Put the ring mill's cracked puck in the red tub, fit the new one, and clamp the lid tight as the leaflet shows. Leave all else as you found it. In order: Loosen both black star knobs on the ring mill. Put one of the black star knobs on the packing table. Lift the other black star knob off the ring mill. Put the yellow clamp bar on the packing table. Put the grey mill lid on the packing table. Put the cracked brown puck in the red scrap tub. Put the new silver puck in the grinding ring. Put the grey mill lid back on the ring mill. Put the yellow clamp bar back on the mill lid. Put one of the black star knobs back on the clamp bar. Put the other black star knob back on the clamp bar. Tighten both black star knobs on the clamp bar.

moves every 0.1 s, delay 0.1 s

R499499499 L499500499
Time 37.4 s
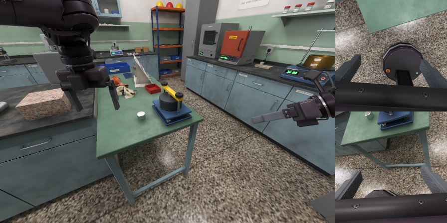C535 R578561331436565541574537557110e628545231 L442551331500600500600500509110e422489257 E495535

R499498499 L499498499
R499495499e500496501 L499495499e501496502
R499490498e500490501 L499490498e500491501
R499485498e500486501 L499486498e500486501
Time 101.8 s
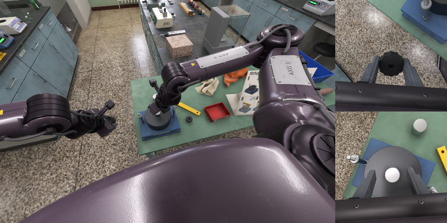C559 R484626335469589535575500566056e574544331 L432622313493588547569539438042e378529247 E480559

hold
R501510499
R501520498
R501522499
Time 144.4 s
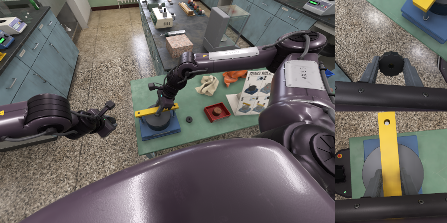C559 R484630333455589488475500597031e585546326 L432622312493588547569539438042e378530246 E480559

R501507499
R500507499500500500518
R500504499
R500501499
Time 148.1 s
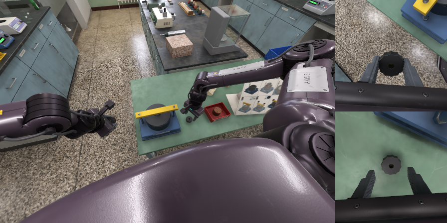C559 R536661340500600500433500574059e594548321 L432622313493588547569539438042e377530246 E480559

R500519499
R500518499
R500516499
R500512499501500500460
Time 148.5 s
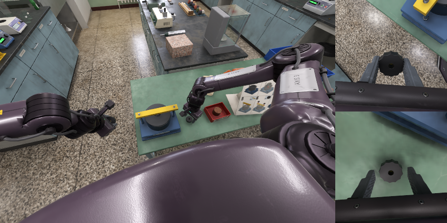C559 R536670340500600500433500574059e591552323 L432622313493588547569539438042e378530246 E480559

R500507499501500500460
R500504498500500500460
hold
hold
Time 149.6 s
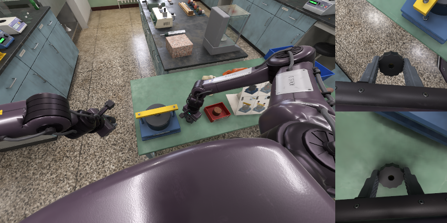C559 R536673340500600500433500574044e590554324 L432622313493588547569539438042e378530246 E480559

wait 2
R500485499 L507496503497495497500
R500469499 L515493507494490493500
R500456499 L520492509492487493500e518488529
R498449499500499500500 L520492509491486493500e519489528
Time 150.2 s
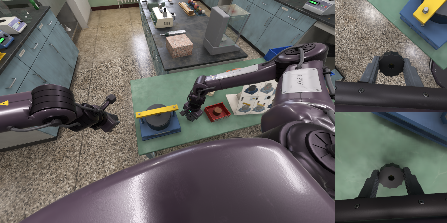C559 R536664340500600500433500574044e592551322 L436620315494591541577530444042e380528251 E480559

R495445499500497500500 L520492508491486493500e518493525
R492444498500496499500 L519493508492486494500e517496523
R487445498500494499500 L519494508492485494500e519497523
R482447498499492499500e491477504 L519495508491485494500
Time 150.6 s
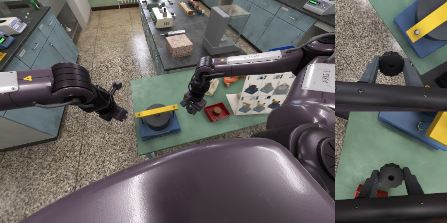C559 R533640340499600501430499571044e597543318 L444617319496596527590516459042e388524262 E480559

R475451498499488499500e481471509 L518496509491486495500
R469457498500485500500e472469511 L519497509491486496500
R464466498500482500500e467468511 L518500508491485497500
R463478498500482500500e463472511 L519504508492485497500
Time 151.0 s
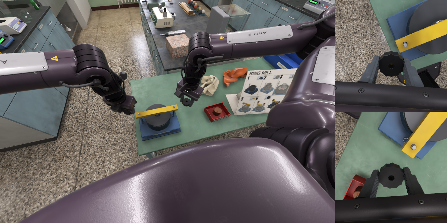C559 R522620340500600500417500556044e591531320 L453616324498599513598504479042e397524272 E480559

R467498498500484500500e465486513 L518512507492486497500
R473516498500487500500 L515519506493488498500
R484524498500492500500 L509522503496493499500
R495521499 L503519501499497500500
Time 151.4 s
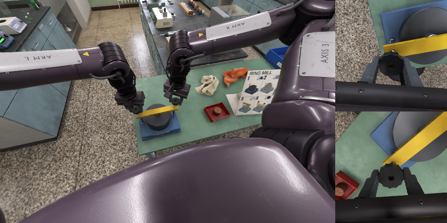C559 R509622339501600500407501536044e577524325 L461623327500600500600500499042e406528281 E480559

R500511498 L501510498
R500503497500500501500 L500502497
hold
hold
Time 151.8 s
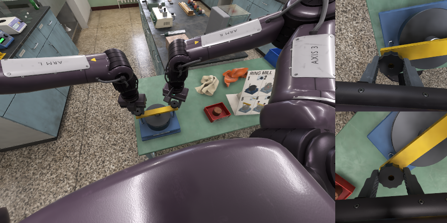C559 R508627339500600500406500535044e575527327 L461627327500600500600500500042e407532282 E480559

hold
hold
L500500499
L500500499
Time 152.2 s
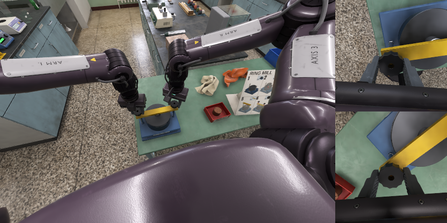C559 R508627339500600500406500535044e575527327 L461627327500600500600500500042e407532282 E480559

hold
L499499499
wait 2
R500500499
R500501499 L500501498
R500502498 L500502498
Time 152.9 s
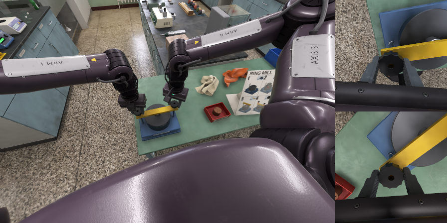C559 R508627339500600500406500535044e575527327 L461627327500600500600500500042e407532282 E480559

R499503498 L500503499
R499505498 L499504499
R500505499 L499505498
R500503499 L499504499
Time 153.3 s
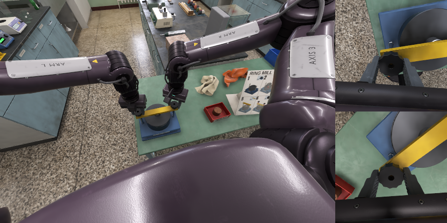C559 R508629339500600500406500535044e574528328 L461628327500600500600500500042e407533283 E480559

L499501499500500500500
hold
hold
R499500499500523500500 L499500499500523500500
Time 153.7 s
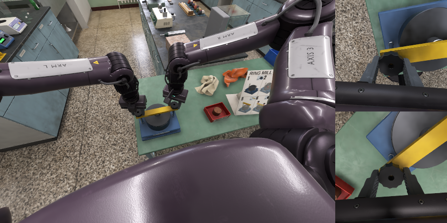C559 R508629340500600500406500535044e574528328 L461629327500600500600500500042e407534283 E480559

R499500499500546500500 L499500499500546500500e507489501
R500500499500554500500 L499500499500554500500
R500500499500555500500e500507502 L499500499500555500500e509486500
R500500499500555500500 L499500499500555500500
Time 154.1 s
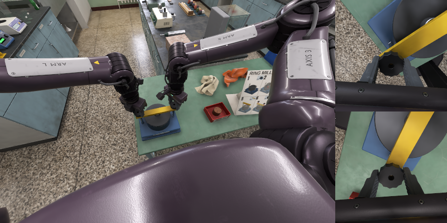C559 R508629340500600500438500578044e575531328 L461629327500600500585500448042e409530283 E480559

R500500499500555500500 L499500499500554500500e510486500
R500500499500555499500 L500500499500554500500
R499500499500555500500 L500500499500555500500
R499500499500555500500e497498501 L500500499500555500500e512486500
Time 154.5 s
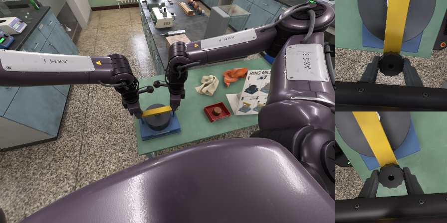C559 R508629340500600500517500599044e576534329 L461629327500600500519500402042e413523283 E480559

R499500499500554500500 L500500499500555500500
R499500499500554500500e498502501 L500500499500555500500
R499500499500555500500e498502501 L499500499500555500500e508493500
R499500499500555500500e496498501 L499500499500554500500
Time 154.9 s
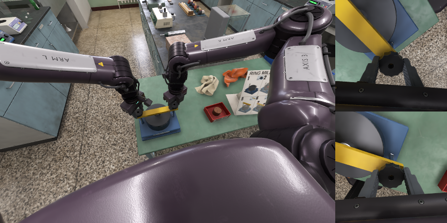C559 R508629340500600500584500554044e576535329 L461629328500600500439500420042e418517282 E480559

R499500499500554500500 L499500499500554500500e503500501
R499500499500555500500e499504501 L499500499500555500500e497506501
R499500499500555500500e497497500 L499500499500555500500e499503501
R499500499500554500500 L499500499500554500500e501501501
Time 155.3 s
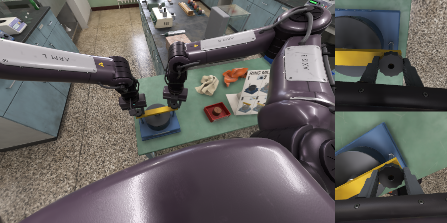C559 R508629340500600500596500473044e576535329 L461629328500600500400500492042e418515282 E480559

R499500499500554500500e499503501 L499500499500554500500e499503502
R499500499500555500500e498500501 L499500499500554500500e501501501
R499500499500555500500e497497500 L499500499500555500500e502500501
R499500499500555500500 L499500499500555500500e501501501
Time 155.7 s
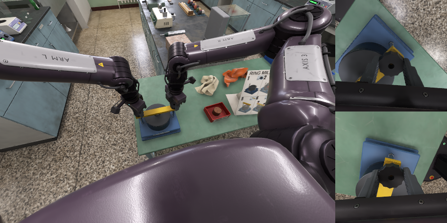C559 R508630340500600500545500411044e576534329 L461629327500600500426500568042e418516282 E480559

R499500499500555500500 L499500499500555500500e501501501
R499500499500555500500e498499500 L499500499500555500500e501501501
R499500499500555500514e498497500 L499500499500555500516e503500501
R499500499500554500500 L499500499500554500500
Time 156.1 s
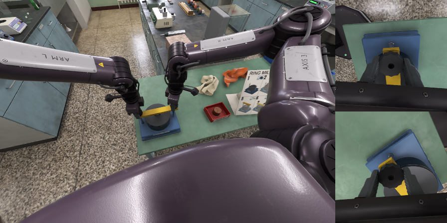C559 R508629340500600500464500407044e576534329 L461629327500600500501500600042e418515282 E480559

R499500499500550500500 L499500499500550500500
R499500499500531500500e500502501 L499500499500531500500
R499500499500511500500 L499500499500511500500
hold
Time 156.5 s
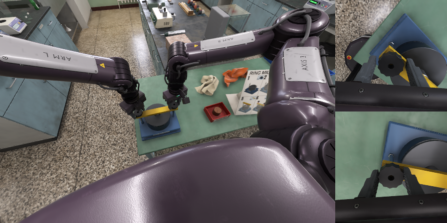C559 R508630340500600500413500450051e576536329 L461630327500600500564500577058e422512281 E480559

hold
hold
hold
hold
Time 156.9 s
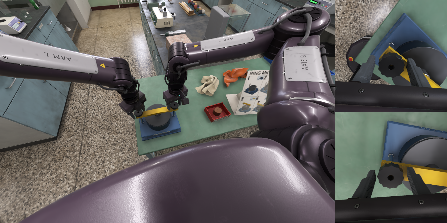C559 R508630339500600500413500451058e576535329 L461630327500600500565500576058e422512281 E480559

R500499499
hold
R500499498500496500500 L500499498500496500500
R499499498500477500500 L500499498500477500500
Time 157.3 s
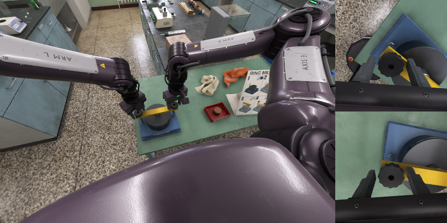C559 R508630340500600500413500451058e576535329 L461630327500600500564500577058e422512281 E480559

R499499499500457500500 L499499499500457500500
R499499499500447500500e497492500 L499500499500447500500
R500499498500446500500 L499500499500446500500
R499499499500446500500 L499499498500446500500
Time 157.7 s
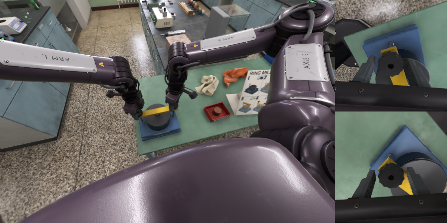C559 R508630339500600500461500408058e576534328 L461630327500600500505500600058e418516282 E480559

R500500499500445500500e495492500 L500499498500445500500
R500499499500445500500 L500500498500445500500
R500499498500446500500 L499500499500446500500
R499499498500446501500e495491499 L500499499500446500500
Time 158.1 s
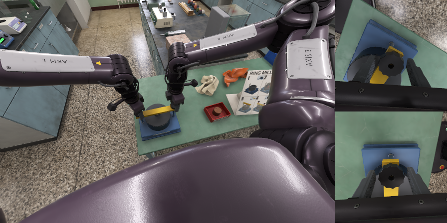C559 R508630340500600499542499409058e575530328 L461629327501600500429501571058e412523282 E480559

R499499499500446501500 L500499499500446501500
R500499499501445500500 L500499498500446501500e496513502
R500499499501445500500 L500499498500445500500
R499499499500446500500e497499501 L499500498500445500500
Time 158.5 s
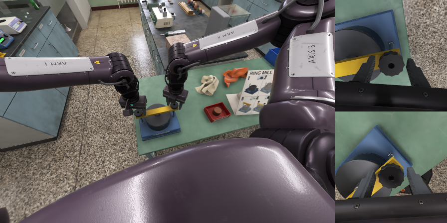C559 R508630340500600500595500470058e573526327 L461629327500600500400500496058e409530283 E480559

R500499498500446500500 L499500498500446500500e499506501
R500499499500445500500e498499500 L500499499500446500500e501501502
R500499499500445500500e500504501 L500499499500445500500e501500502
R500499498500446500500 L500499499500445500500e501502501
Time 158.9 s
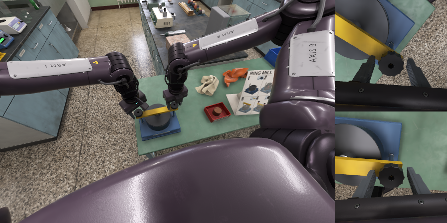C559 R508630340500600500586500550058e573525327 L461629327501600500436500423058e408533283 E480559

R500499498500446500500 L500499499500446501500e501501501
R499499499500446501500e499502501 L499499498500446500500e502500501
R499499499500446501500 L499499498500446500500e502499501
R500500499500445500500e499503501 L500499499500445500500e502501502
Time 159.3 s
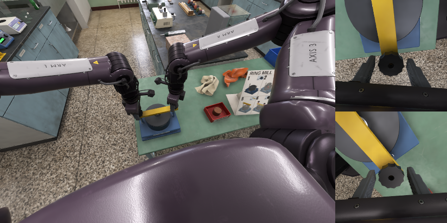C559 R508630340500600500522501598058e573525327 L461629327500600500514500401058e408533283 E480559

R500499499500445500500 L500500499500445500500e502500501
R500499499500446500500e498499500 L500500498500446500500e501501501
R499499498500445500460e500505502 L500499498500446500460e501502501
R500499498500446500460 L500499498500446500460
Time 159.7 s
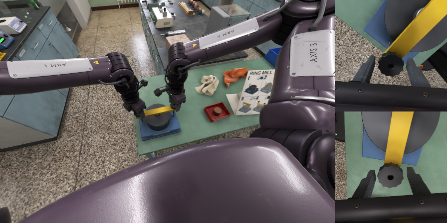C559 R508629340500600500442500581058e573524327 L461629327500600500583500444058e408532283 E480559

R500499499500450500460 L500499499500449500460e497511501
R500499499500468500500 L499499499500468500460
L500499498500490500460
R499499499500499500460 L500499498500499499490
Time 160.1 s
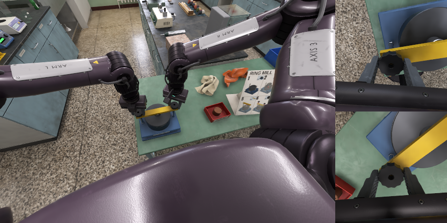C559 R509629339500600500406500535045e572524327 L461629327500600500600500500045e407536283 E480559

R499499499500500500490 L500499498500500499490
R499499499500500501490 L500499498500500500490
R499499499500500500490
hold
hold
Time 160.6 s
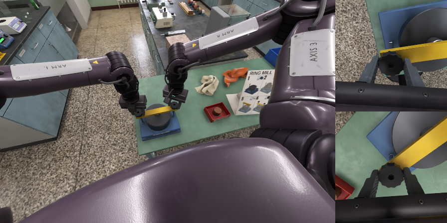C559 R508629339500600499406501535045e572524327 L461629327500600500600500500045e407536283 E480559

hold
hold
R499499499501523500500 L500499498500523500500
R499499499501547500500 L500500498500546500500e506489501
R499499499500555500500 L500500498500554500500
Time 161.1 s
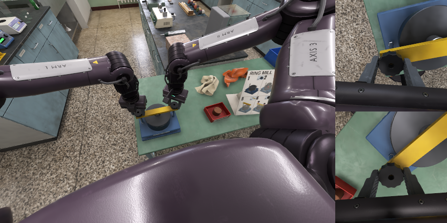C559 R508629339500600500412500547045e573525327 L461629327500600500599500486045e407535283 E480559

R499499499500555500500 L500500498500555499500
R499499499501555500500 L500500498500555500500e507486500
R499499499501555500500 L500500498500555500500
R499499499500555500500 L500500498500555500500
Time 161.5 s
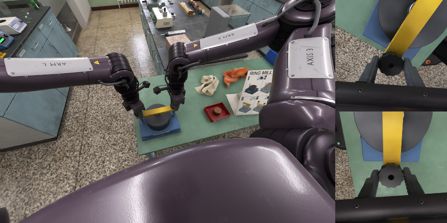C559 R508630339500600500475500597045e575530328 L461629327500600500557500418045e409529283 E480559

R499499499500555500500e499506502 L500500498500555500500e510486500
R499499499500555499500 L500500498500554500500
R499499499500554499500 L500500498500554500500e512484499
R499499499500555499500 L500500498500555500500
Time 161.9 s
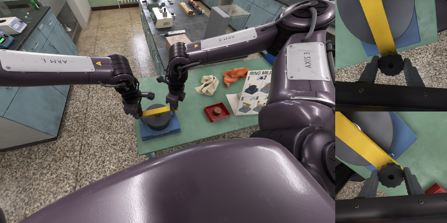C559 R508630339500600500555500583045e576533328 L461629327500600500477500403045e413523283 E480559

R499499499500555500500e497501501 L500500498500555500500
R499499499500555499500e496496501 L500500498500555500500
R499499499500555499500 L500500498500555500500e509495501
R499499499500555499500e497503501 L500500498500554500500e502502502
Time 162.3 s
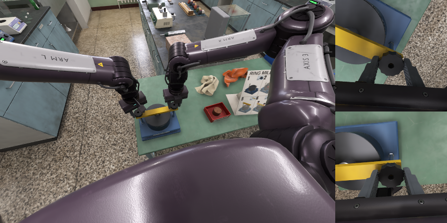C559 R508630339500600500599500515045e576534328 L461629327500600500412500452045e418516282 E480559

R499499499500554499500e496497501 L500500498500554500500e502501502
R500499499500554499500 L500500498500555500500e502502502
R500499499500555499500e498503502 L500500498500555500500e500504502
R500499499500555499500e496499501 L500500498500554500500e501501501
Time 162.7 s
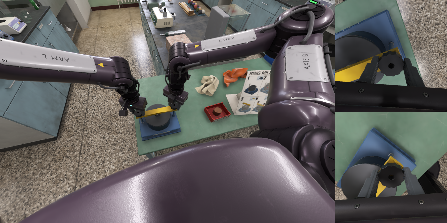C559 R508630339499600500578501437045e577535328 L461629327500600500405500533045e419515282 E480559

R500499499499555499500e495496501 L500500498500554500500e501502501
R500499499499554499500 L500500498500555500500e502501501
R500499499499554499500e498503502 L500500498500555500500e502501502
R500499499499555500500e496498501 L500500498500554500500e499503502
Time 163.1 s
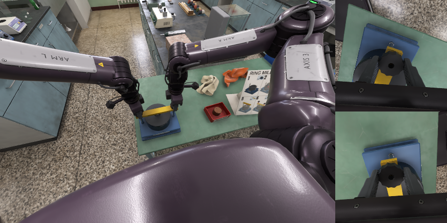C559 R508629339500600500506500400045e576534328 L461629327500600500460500592045e419515281 E480559

R500499499499555500513 L500500498500554500513e501502501
R500499499499555500500 L500500498500555500500e502501501
R500499499499551500500 L500500498500551500500
R500499499499532500500 L500499499500531500500
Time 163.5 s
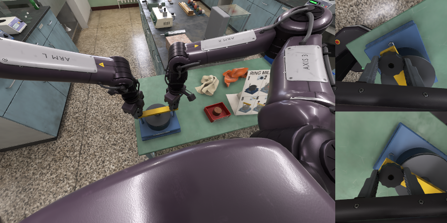C559 R508630340500600500430500429045e576535329 L461629327500600500541500591048e419515282 E480559

R500500498 L499499500500510500500
R499500498500501500500
R499499498 L499499498
hold
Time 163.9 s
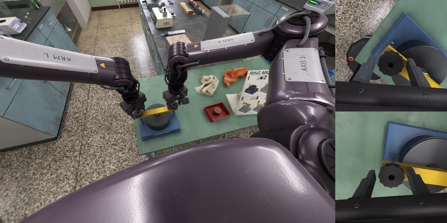C559 R508630340500600500412500452058e576537329 L461630327500600499565500576058e421513281 E480559

hold
hold
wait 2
L500500498
hold
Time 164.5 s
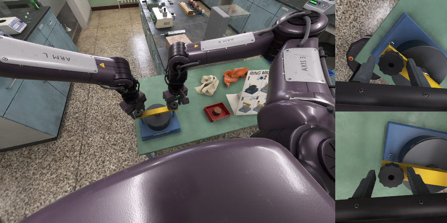C559 R508630339500600500413500451058e577537329 L461629327500600500565500576058e421513281 E480559

hold
hold
R499499499500477500500e498493500 L500499499500477500500
R499499499500454500500 L499499499500454500500
R499499498500446500500 L498499499500447500500
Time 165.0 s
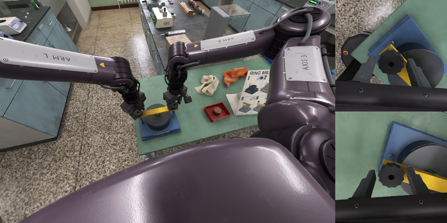C559 R508629340500600500427500432058e576535329 L461629327500600499545501590058e420514282 E480559

R500500498500446500500e496493500 L499499499501446500500
R500500499500446500500 L500500498500445500500
R500499499500445500500 L500500498500445500500
R499499499500445500500e495491500 L499500499500446501500
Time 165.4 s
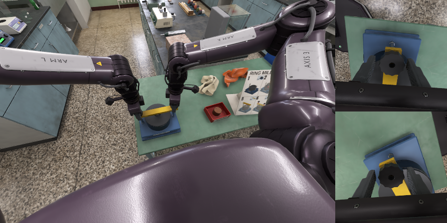C559 R508630340500600499501499400058e575532328 L461629327501600500464501593058e414521282 E480559

R500499498500446500500 L499499499500446500500
R500499498500446500500 L500499499500446500500
R499499499500446501500e495491499 L500500498500446500500
R500499499500446501500 L500500498500446500500
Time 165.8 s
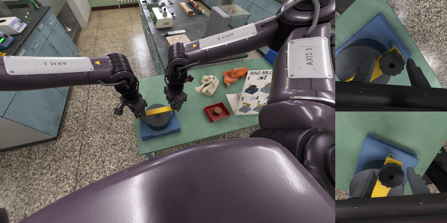C559 R508630339500600499575499434058e574529328 L461629327500600500407501536058e410528283 E480559

R500499499501445500500 L499499498500446500500e496513501
R499499499501445500500e497499501 L500499498500446501500e500504501
R499499498500446500500 L500499499500445501500e503501502
R500499498500446500500 L500499499500445500500e502500501
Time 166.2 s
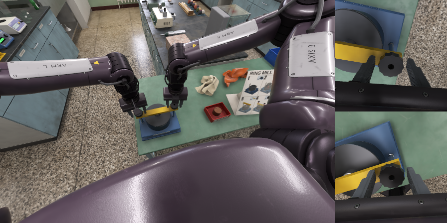C559 R508630340500600500599500511058e573526327 L461629327500600500411500455058e408533283 E480559

R500499499500446500500e499502501 L500500499500446500500e501501501
R500499499500446500500 L499500499500446500500e502499501
R500500499500446500500e499501501 L499500499500445500500e501501501
R499499499500445500500e500504501 L500499499500446500500e501500501
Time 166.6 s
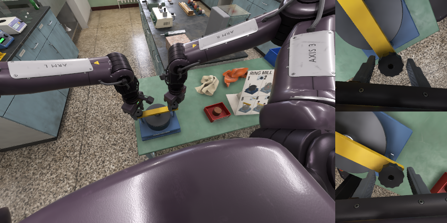C559 R508630339500600500559500581058e572525327 L461630327500600500473500404058e408533283 E480559

R500499499500445500500 L500499498500446500500e501501501
R500499498500446500500e499501501 L500499498500445500500e501500501
R500499498500446500500 L499499498500445500500e501502501
R500500498500445500500 L499499499500446500500e500505501
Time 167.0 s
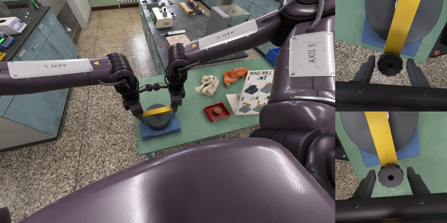C559 R508630339500600500480500598058e573525327 L461630327500600500553500415058e408533283 E480559

R499499499500445500460e498500501 L500500499500446500460e501502501
R499499499500446500460 L499500498500445500460
R500500499500450500460 L500499499500449500460e498509501
R500499499500468500460 L500499499500469500500
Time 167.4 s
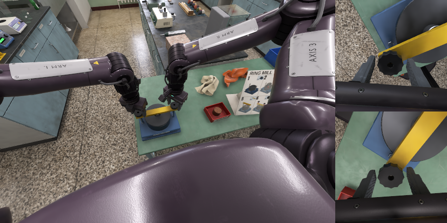C559 R508630339500600500414500552049e572525327 L461630327500600500598500482058e407534283 E480559

R499499499500489500460 L499499498500490500460
R499499499500499500490 L501499498500499499490
R499499499500501500490 L501499498500500500490
R499499499500501500490 L501499498500500500490
